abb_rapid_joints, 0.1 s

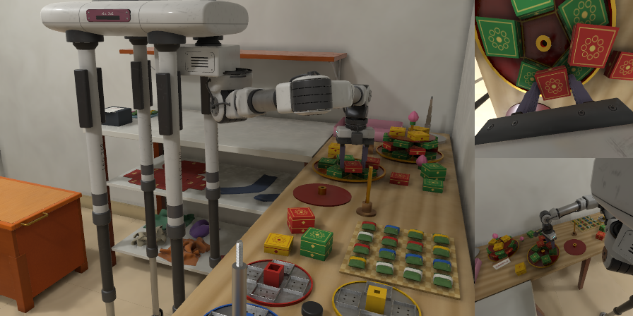R joints 44 103 -91 125 -81 82 -22, 613 127 51, 1 0 -100, 98 21 1, 56. Torso joints 563. Base. Camera 654 -1218 479, -29 91 -30, 95 31 1
MoveAbsJ [44.0,102.6,-91.4,125.2,-80.8,81.7,-21.5], vmax, fine, tool0;
g_MoveTo 55.7;
Set_torso [563.1];
Set_base [0.0,0.0,0.0];

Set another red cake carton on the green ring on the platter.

MoveAbsJ [44.1,102.6,-91.3,125.3,-80.8,81.7,-21.5], vmax, fine, tool0;
g_MoveTo 68.5;
Set_base [-0.1,-0.1,0.0];
